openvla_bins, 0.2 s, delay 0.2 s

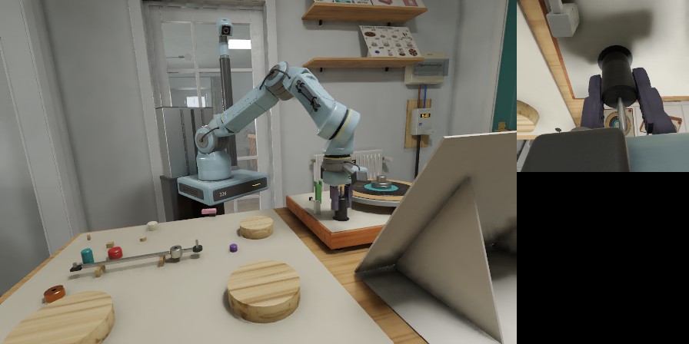R 191 80 579, 5 98 19, 92 -12 37, 29. Base. Camera 287, -5 -98 -19

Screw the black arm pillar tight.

128 128 128 128 128 128 155 128 128 128
